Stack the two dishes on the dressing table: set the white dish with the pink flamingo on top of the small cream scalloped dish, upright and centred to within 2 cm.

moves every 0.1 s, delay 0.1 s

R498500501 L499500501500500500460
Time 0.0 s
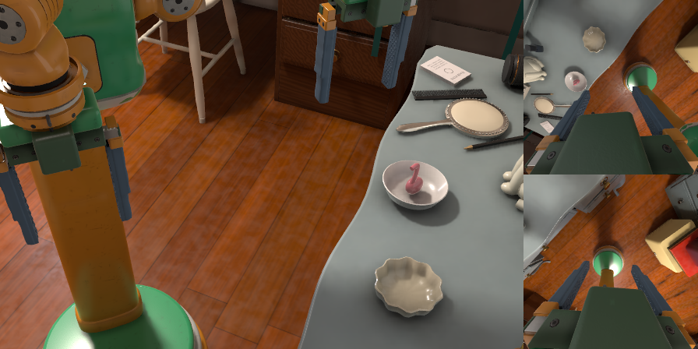C543 R455613350499600501407500464080e406562360 L529605399499600501407500464080e515559446

L502505508500502498460
L508513518501506494460e503512517
R499500501 L514522528501509492471e501517527
L518529535501510491500e498520533
L519535537502511491500e493518535
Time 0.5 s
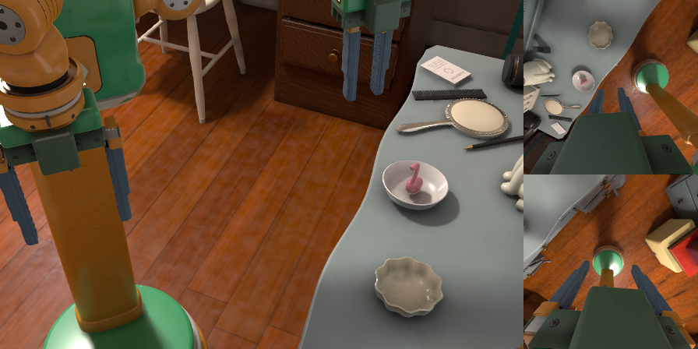C543 R455613350499600501407500464080e406562360 L534612407507600501404507473026e516564452

L518540536502511491500e486510533
L517544534502511490500
L517546531502511490500
L515548527503511490500
L514551523503511490500
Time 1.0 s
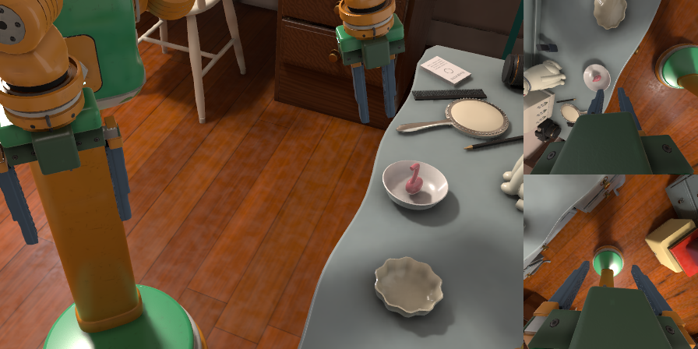C543 R455613350499600501407500464080e406562360 L544635423523597499403523492026e509569469

L512551517502511490500
L509549512502511490500
L505541507501510491500
L502531504501508493500
L500519502501505496500
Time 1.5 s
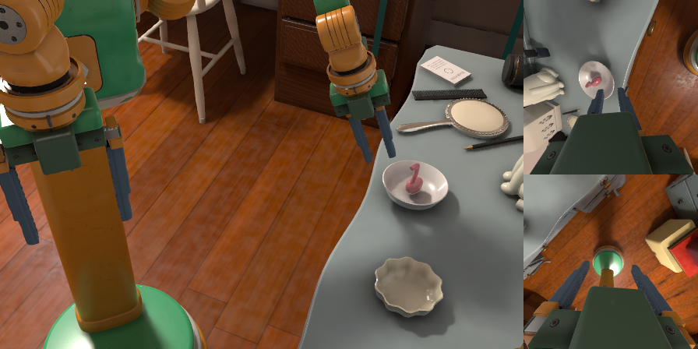C543 R455613350499600501407500464080e406562360 L549659429538592495408538510026e510572470

L499508501
hold
hold
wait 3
L498499501
hold
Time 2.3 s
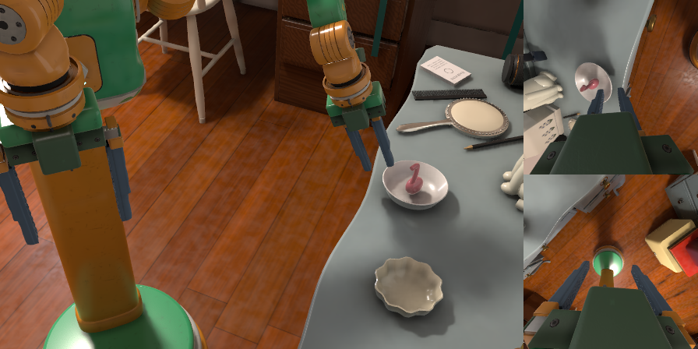C543 R455613350499600501407500464080e406562360 L550663429540592494409540513026e512574469

hold
L499500501
hold
L500503500
L503509498500501499500
L506515497
L507518498
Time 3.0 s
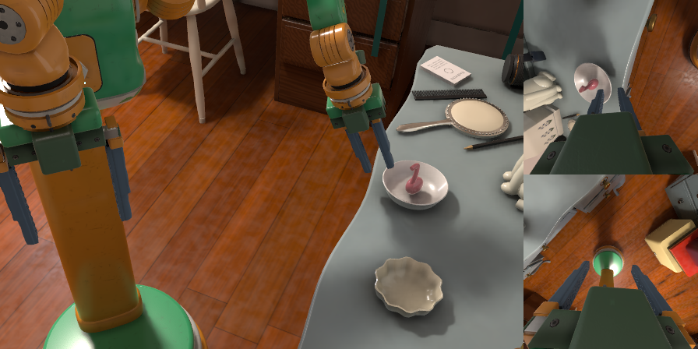C543 R455613350499600501407500464080e406562360 L550665429540591494410541514026e513575468

L506517499
L504512500
L502507500
hold
hold
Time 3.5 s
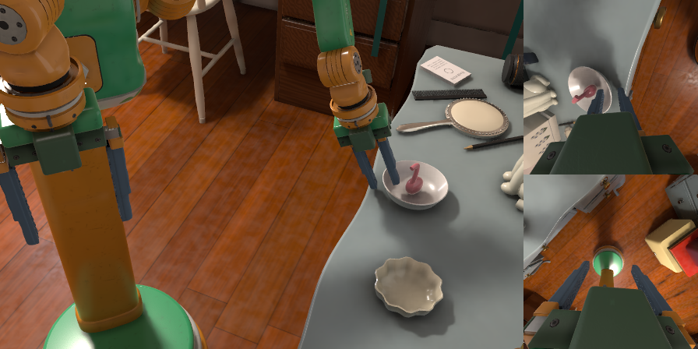C543 R455613350499600501407500464080e406562360 L554672428540591494410541514026e516580465

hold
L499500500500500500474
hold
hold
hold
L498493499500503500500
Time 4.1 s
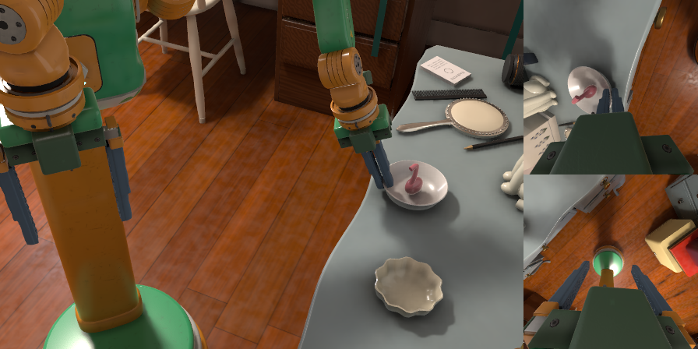C543 R455613350499600501407500464080e406562360 L554672428540591494410541514004e516580464

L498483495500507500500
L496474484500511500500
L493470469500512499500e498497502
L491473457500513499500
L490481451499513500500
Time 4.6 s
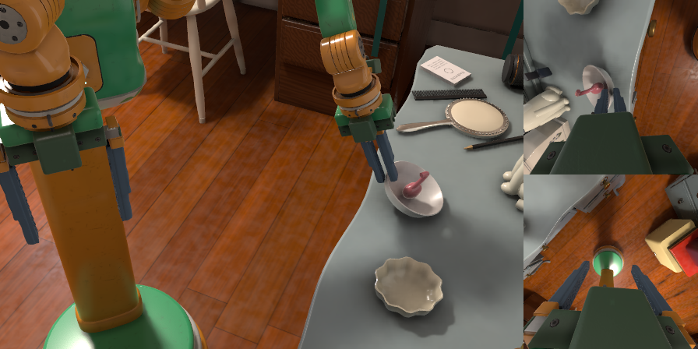C543 R455613350499600501407499464080e406562360 L552663421539591489412540526010e515577466

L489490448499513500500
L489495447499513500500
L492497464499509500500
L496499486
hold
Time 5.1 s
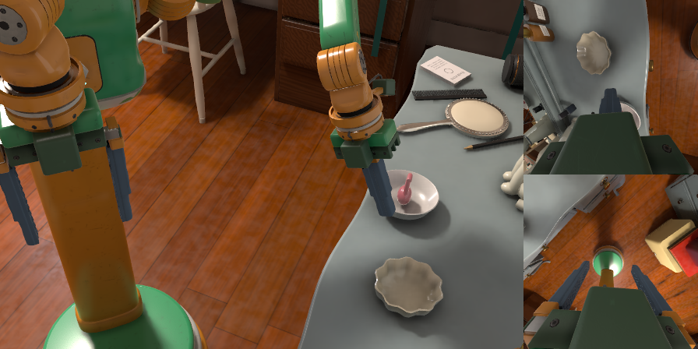C543 R455613350499600501407499464080e406562360 L547658397535592481420540545000e521586457

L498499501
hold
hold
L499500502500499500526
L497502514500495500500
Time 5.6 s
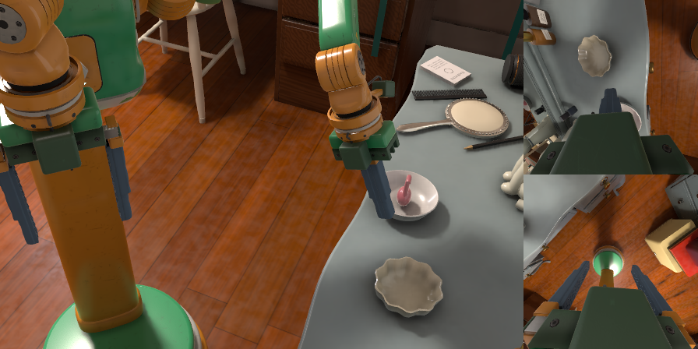C543 R455613350499600501407500464080e406562360 L547657397535591480420541545000e521586457

L495505527500490500500
L494507535500487500500
L494508537500486500500
L494508537500486500500
L494508535500486500500
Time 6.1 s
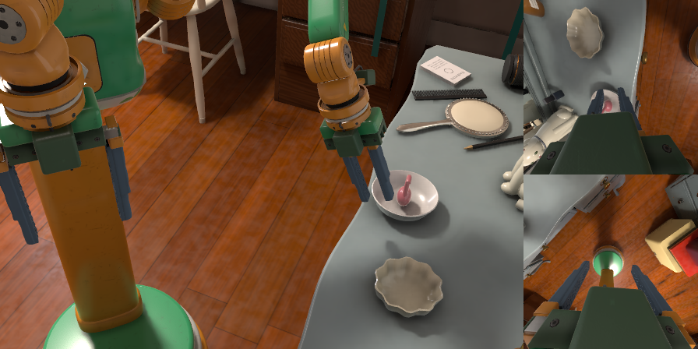C543 R455613350499600501407500464080e406562360 L545660410538591486414541530026e518580462

L494506528501488500500
L496503520501491500500
L497501511501495500500
hold
L499500500
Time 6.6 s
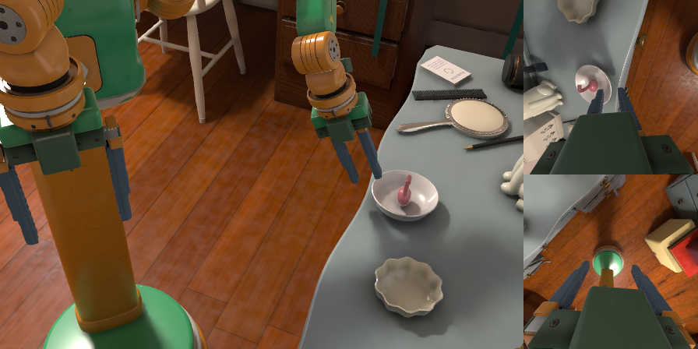C543 R455613350499600501407500464080e406562360 L543663422540591493410541514026e514576466

hold
L500501500
L503506500
L506513499
L508517499
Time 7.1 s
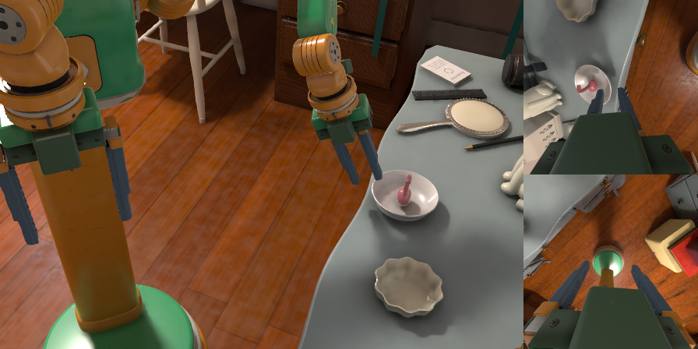C543 R455613350499600501407500464080e406562360 L544664422540591494410541514026e515577465

L507518499
L505514500
L504510500
hold
hold
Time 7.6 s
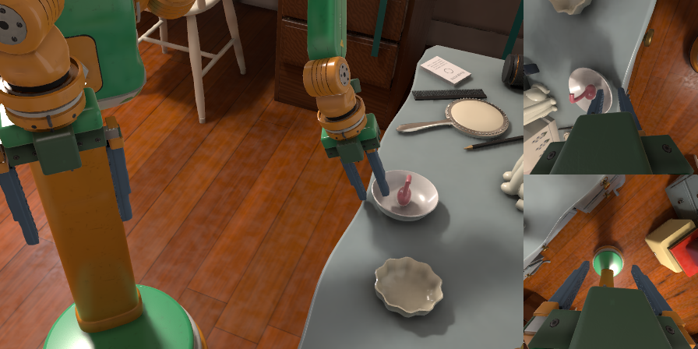C543 R455613350499600501407500464080e406562360 L548672421540591494410541514026e518582461

hold
L499500501500500500474
hold
hold
hold
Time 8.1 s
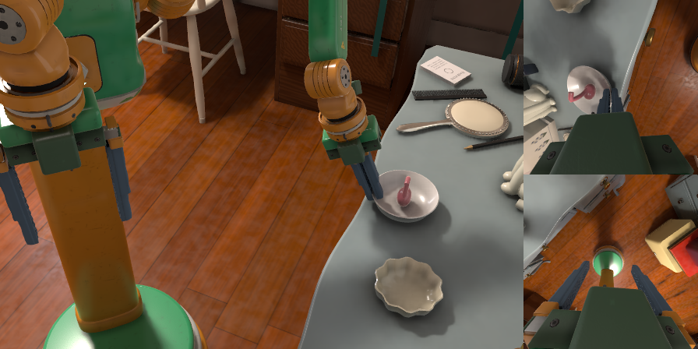C543 R455613350499600501407500464080e406562360 L548673422540591494410541514003e518582461

L498494498
L498483495
L497474484
L494470470
L492473458
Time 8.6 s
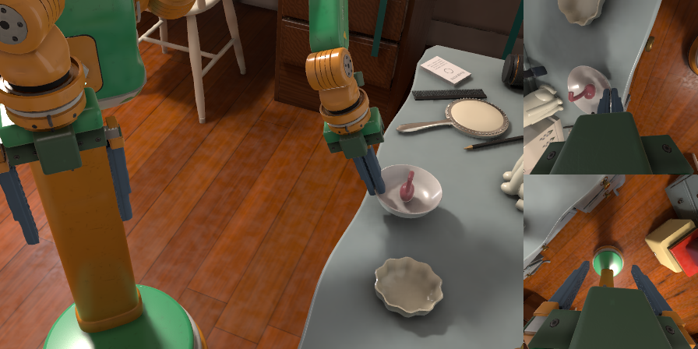C543 R455613350499600501407499464080e406562360 L548665417540592495409540514002e518581462

L492481451
L493489448
L492494447
L491498449
L492503453e502522456
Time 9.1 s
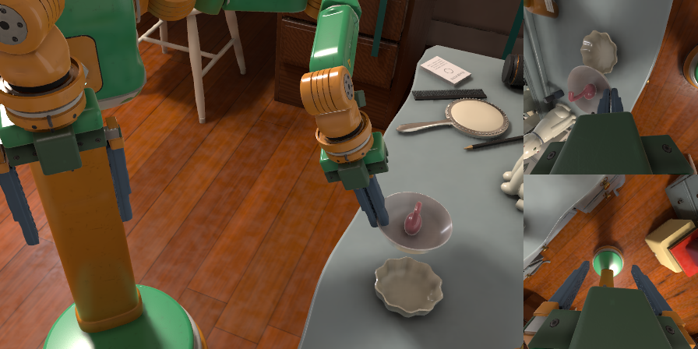C543 R455613350499600501407499464080e406562360 L544658391540592495409540514002e524594447

L493507462
L495510474
L497509486
hold
L499501500
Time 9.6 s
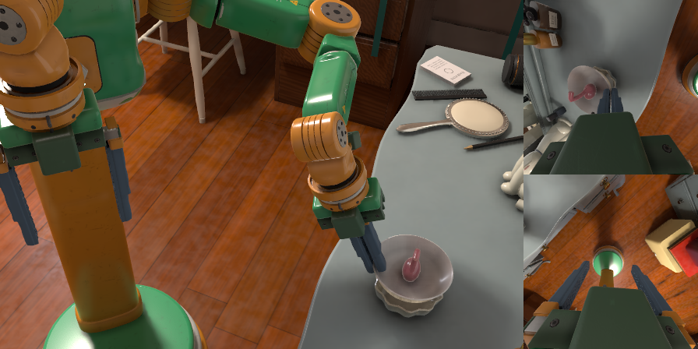C543 R455613350499600501407499464080e406562360 L541662376540591494410540514002e523602430

hold
hold
L501503503499500500500
L503507505
L502509505498500500500
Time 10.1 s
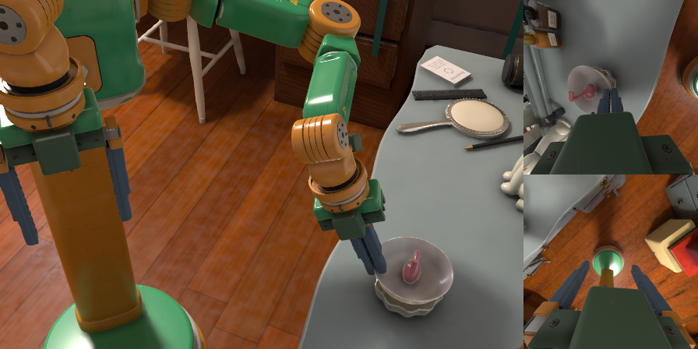C543 R455613350499600501407500464080e406562360 L542663377540592493410540514002e523602431

L500509503
L499508501
L499506500499500500500
hold
hold
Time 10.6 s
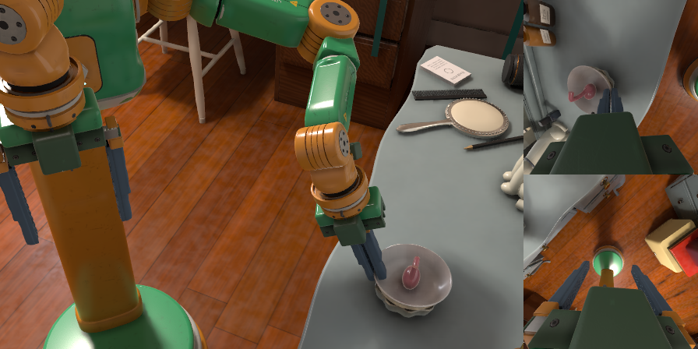C543 R455613350499600501407500464080e406562360 L542668377540591491409540513002e523603433

L499500501
hold
L499501501500500500524
hold
hold
hold
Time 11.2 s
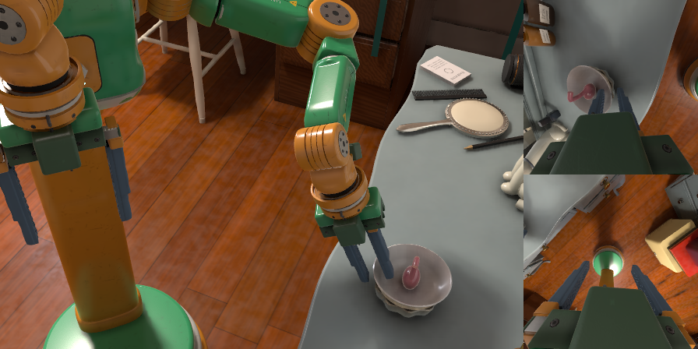C543 R455613350499600501407499464080e406562360 L542668378539591491409540513026e523603433

L498497500
L494487501
L489476502
L487466503
L487460503
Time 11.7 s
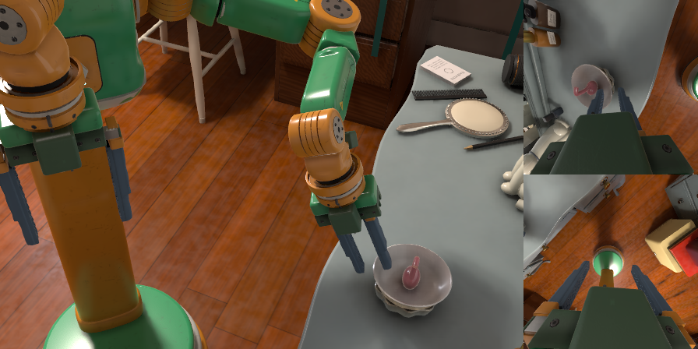C543 R455613350499600501407499464080e406562360 L540661378539591491409540513026e523602433

L488457502
L490458502500499501500
L494463502
L497471501
L498484501
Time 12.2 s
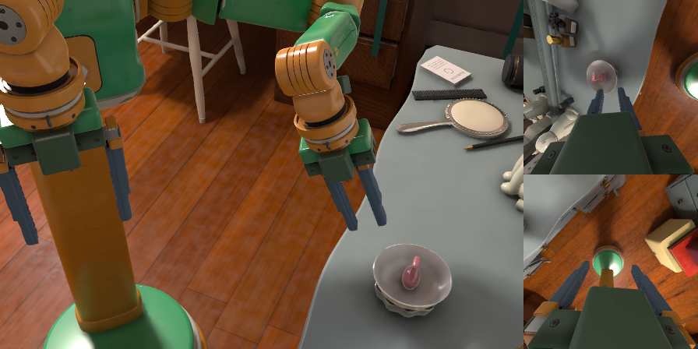C543 R455613350499600501407499464080e406562360 L535641379539592491409540513026e524596433

L498494501
hold
hold
hold
hold
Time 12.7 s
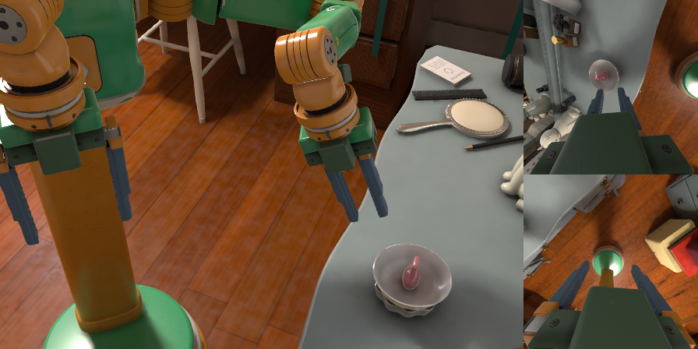C543 R455613350499600501407499464080e406562360 L535638379539592491409540513026e524595432

hold
hold
hold
hold
hold
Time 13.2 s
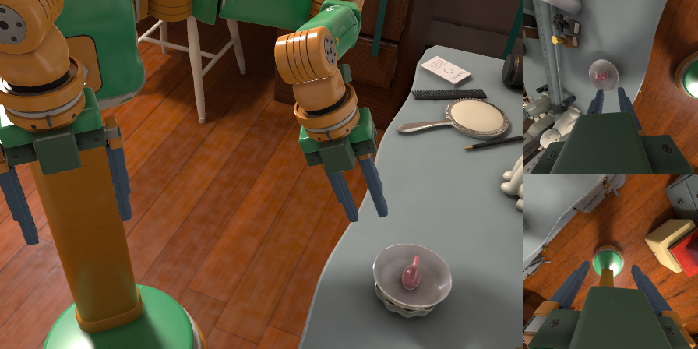C543 R455613350499600501407500464080e406562360 L535638379539592491409540513026e524595432

done
